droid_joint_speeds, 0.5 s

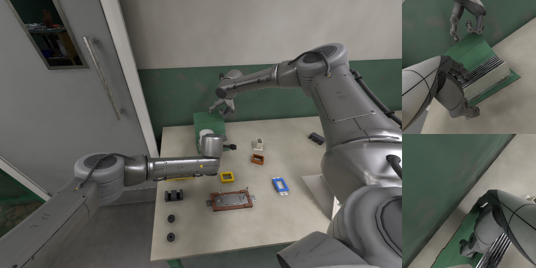R joints 85 60 -106 77 97 -49 135, 779 -380 120, 31 58 -75, 0 -79 -61, 43, tips 12 10 130, 16 91 132, 6 47 80, -11 43 72. L joints 73 -3 -93 71 18 -68 99, 627 -273 55, 24 -8 -97, -94 23 -25, 67, tips 12 -9 134, 25 -93 135, 6 -92 135, -11 -93 131. Torso joints 689. Base. Camera 127 -31 640, 69 -28 -67, -37 -93 0

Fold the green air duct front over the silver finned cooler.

[0.26, -0.14, -0.15, 0.02, 0.14, -0.64, 0.21, 0.59, 0.000, 0.000, 0.000, 0.000, 0.000, 0.000, 0.000, 0.000, 0.000, 0.000, 0.000, 0.000, 0.00, 0.00, 0.00, -0.01, 0.00, 0.00, 0.00, 0.50, 0.000, 0.000, 0.000, 0.000, 0.002, 0.001, 0.000, -0.003, 0.000, 0.000, 0.000, 0.000, 0.001, 0.000, 0.000, 0.000]
